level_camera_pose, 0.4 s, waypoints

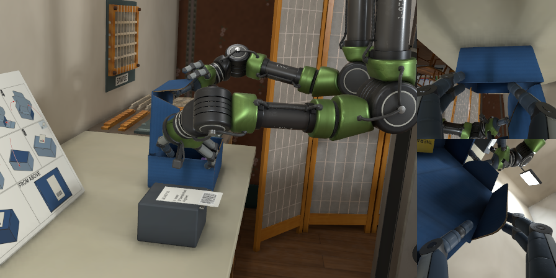R -62 178 1327, -50 0 -87, 63 -69 -36, 48, tips 0 -32 145, 12 33 146, -12 33 147. L -25 321 1119, 12 66 74, -97 -7 22, 74, tips 0 46 145, 12 -45 146, -12 -45 146. Base. Camera 1209, 1 24 97, 100 -6 0
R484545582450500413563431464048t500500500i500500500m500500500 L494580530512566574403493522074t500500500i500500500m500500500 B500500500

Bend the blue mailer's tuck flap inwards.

R485547581450500413578457455050t500497501i500499500 L494583530511567574403491522060t500497500i500502502m500501500
